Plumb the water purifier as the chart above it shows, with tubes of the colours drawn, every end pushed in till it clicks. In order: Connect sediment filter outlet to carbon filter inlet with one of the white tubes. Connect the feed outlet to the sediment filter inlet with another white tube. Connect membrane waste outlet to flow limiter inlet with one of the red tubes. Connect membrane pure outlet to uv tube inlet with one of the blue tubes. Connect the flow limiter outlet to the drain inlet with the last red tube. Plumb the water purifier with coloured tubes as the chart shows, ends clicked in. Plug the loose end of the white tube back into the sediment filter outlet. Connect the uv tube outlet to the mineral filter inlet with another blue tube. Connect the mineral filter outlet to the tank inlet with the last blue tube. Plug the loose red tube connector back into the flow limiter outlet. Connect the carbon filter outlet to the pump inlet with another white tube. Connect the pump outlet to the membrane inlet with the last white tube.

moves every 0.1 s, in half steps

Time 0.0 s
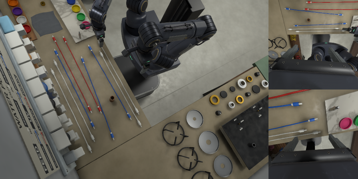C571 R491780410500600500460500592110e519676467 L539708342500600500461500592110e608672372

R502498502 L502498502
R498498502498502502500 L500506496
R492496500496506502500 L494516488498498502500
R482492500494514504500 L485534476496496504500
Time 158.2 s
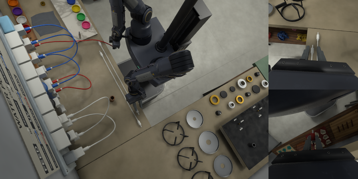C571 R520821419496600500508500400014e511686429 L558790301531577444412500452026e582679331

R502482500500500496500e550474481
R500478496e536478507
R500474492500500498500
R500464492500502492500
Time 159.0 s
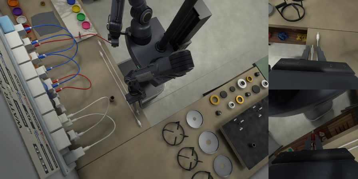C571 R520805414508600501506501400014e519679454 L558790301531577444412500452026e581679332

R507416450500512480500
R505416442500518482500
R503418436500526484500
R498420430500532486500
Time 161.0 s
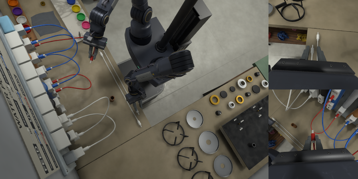C571 R483747359484585449406502533014e528675455 L558790301531577444412500452026e581679332

R411476458476572495500
R409478458476570499500
R409482462476564501500
R421486466480550504500
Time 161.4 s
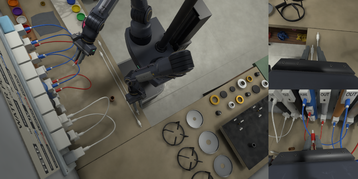C571 R467743351464578449428512568014e527676444 L558790301531577444412500452026e582679332

R431490472486538506500
R443494475490528506500
R454496479494520506500
R462496483496514506500
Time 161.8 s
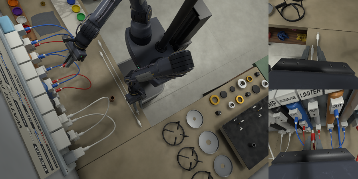C571 R453742345449572453447517583014e526677433 L558790301531577444412500452026e582678332

R472498489496510504500
R486498494
hold
hold
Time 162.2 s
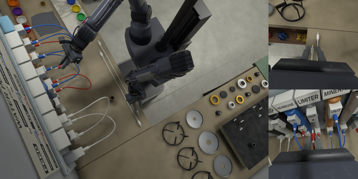C571 R448742343445570454451517586014e526678430 L558790301531577444412500452026e582678332

hold
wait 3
R494498498
R484500494
R470500489500502502500
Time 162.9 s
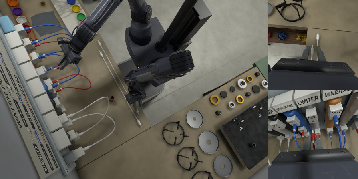C571 R446742342445570455451517586014e524679429 L558790301531577444412500452026e582678332

R462500487
R460500485
R462498483498500502500
R468496483
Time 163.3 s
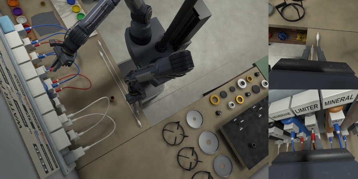C571 R438742338443569455452517586014e519682424 L558790301531577444412500452026e582678332

R474496487498502502500
R476496487498502502500
R472498487498500504500
R470498485496500506500 L500500500
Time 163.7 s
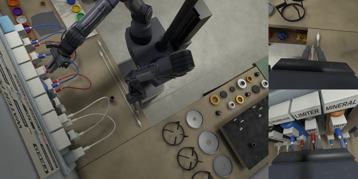C571 R435742336444569455452517586014e516685422 L558790301531577444412500452026e582679332

R466496483
R464496483494502508500
R466496485
R468498485
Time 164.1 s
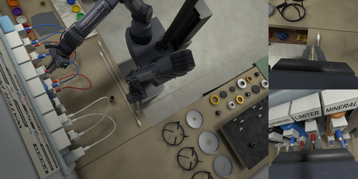C571 R433742336443569455452517586014e515686420 L559790301531577444412500452026e581679332

hold
hold
R478498490496500506500
R488500496496500504500
R498500500498500502500
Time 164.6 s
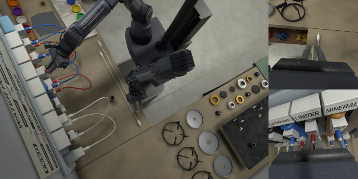C571 R433742336443569455452517586014e515686421 L558790301531577444412500452026e581679331

R504500504
R506500504500500500500
hold
hold
